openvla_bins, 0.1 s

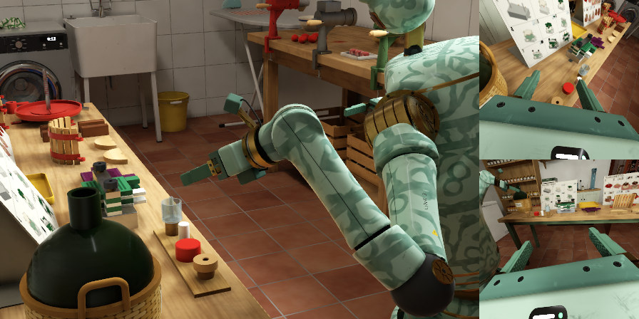R 338 -111 1776, -84 25 -48, -54 -38 75, 110. L -63 22 1120, -72 31 62, 57 -24 78, 72. Base. Camera 603, -2 -95 -32

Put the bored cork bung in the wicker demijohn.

128 128 128 128 128 128 255 123 132 130 126 120 116 167 128 128 128
